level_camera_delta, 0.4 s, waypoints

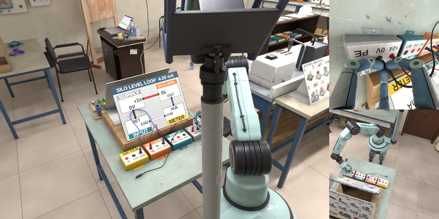R 179 840 1115, -53 84 -12, -84 -54 -11, 9, tips 0 -11 131, 12 6 132, -11 6 132. Base. Camera 907, -1 54 84, 100 2 0

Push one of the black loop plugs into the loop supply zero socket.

R505507500502500487491t500503498i491496495m508495495 B500500500
